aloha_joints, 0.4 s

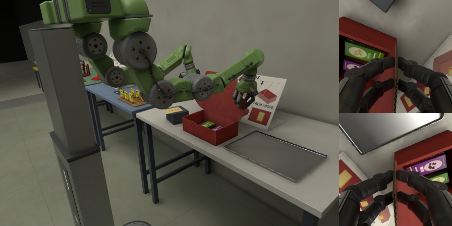R joints 7 24 50 36 151 130 -25, 653 -189 188, 13 28 -95, -92 40 -1, 0, tips 18 -6 146, 18 6 145, -18 7 146, -18 -5 146. L joints 0 27 42 44 148 133 -21, 655 130 190, 12 -28 -95, 92 38 0, 0, tips 18 6 146, 18 -6 146, -18 -7 146, -18 5 145. Torso joints 738. Base. Camera -281 -884 598, 54 76 -36, 80 -60 -7
[0.005, 0.469, 0.730, 0.770, 2.587, 2.314, -0.367, 0.00, 0.018, 0.006, 0.146, 0.018, -0.006, 0.146, -0.018, -0.007, 0.146, -0.018, 0.005, 0.145, 0.115, 0.427, 0.867, 0.626, 2.629, 2.269, -0.441, 0.00, 0.018, -0.006, 0.146, 0.018, 0.006, 0.145, -0.018, 0.007, 0.146, -0.018, -0.005, 0.146, 0.738, 0.000, 0.000, 0.000]

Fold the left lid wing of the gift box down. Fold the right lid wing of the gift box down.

[-0.032, 0.339, 0.768, 0.943, 2.539, 2.304, -0.023, 0.00, 0.018, -0.015, 0.133, 0.018, 0.023, 0.126, -0.018, 0.023, 0.127, -0.018, -0.022, 0.127, 0.085, 0.277, 0.924, 0.800, 2.590, 2.262, -0.104, 0.00, 0.018, 0.013, 0.134, 0.018, -0.022, 0.127, -0.018, -0.022, 0.128, -0.018, 0.024, 0.127, 0.738, 0.000, 0.000, 0.000]
